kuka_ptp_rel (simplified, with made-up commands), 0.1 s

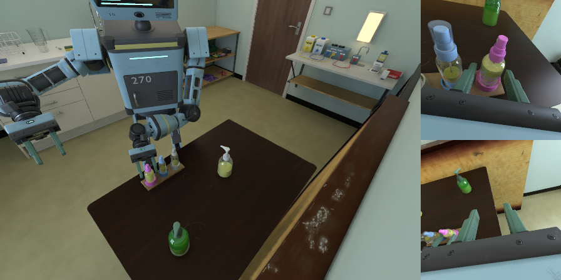R joints 59 66 -28 111 -110 57 9, 569 -348 1117, 75 33 -57, 41 -91 1, 47. L joints 44 -10 -68 78 138 80 78, 501 -100 871, 91 9 -40, 11 -99 1, 52. Torso joints 480. Base. Camera 1103 -60 1545, -71 28 -65, 34 94 4

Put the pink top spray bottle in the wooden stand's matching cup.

R: PTP_REL {A1 -0.08, A2 -0.03, A3 -0.05, A4 -0.04, A5 -0.03, A6 -0.05, A7 -0.02}
L: PTP_REL {A1 -1.14, A2 0.44, A3 -0.81, A4 3.30, A5 -0.65, A6 2.35, A7 -1.19}
